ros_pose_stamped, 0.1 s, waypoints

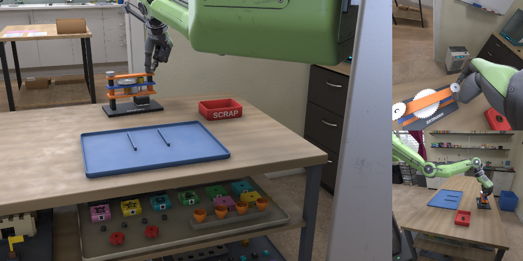R 643 -500 988, 22 15 -96, 20 -97 -11, 11, tips 13 29 124, 15 65 125, 6 44 65, -10 42 58. Base. Camera -136 445 1245, 51 -78 -36, -84 -54 -1
pose: {position: {x: 0.6428, y: -0.4999, z: 0.9878}, orientation: {x: -0.986, y: -0.094, z: -0.120, w: 0.066}}
gripper: {position: 0.0109}
thumb: {thumb_x: 0.0135, thumb_y: 0.0288, thumb_z: 0.1240}
index: {index_x: 0.0155, index_y: 0.0654, index_z: 0.1248}
middle: {middle_x: 0.0065, middle_y: 0.0439, middle_z: 0.0652}
ring: {ring_x: -0.0099, ring_y: 0.0417, ring_z: 0.0578}
base: {forward: 0.0000, left: 0.0000, turn_left: 0.000}

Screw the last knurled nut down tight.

pose: {position: {x: 0.6436, y: -0.4999, z: 0.9875}, orientation: {x: -0.981, y: -0.034, z: -0.181, w: 0.062}}
gripper: {position: 0.0000}
thumb: {thumb_x: 0.0164, thumb_y: 0.0362, thumb_z: 0.1220}
index: {index_x: 0.0157, index_y: 0.0624, index_z: 0.1244}
middle: {middle_x: 0.0064, middle_y: 0.0439, middle_z: 0.0656}
ring: {ring_x: -0.0098, ring_y: 0.0405, ring_z: 0.0587}
base: {forward: 0.0002, left: 0.0000, turn_left: 0.001}
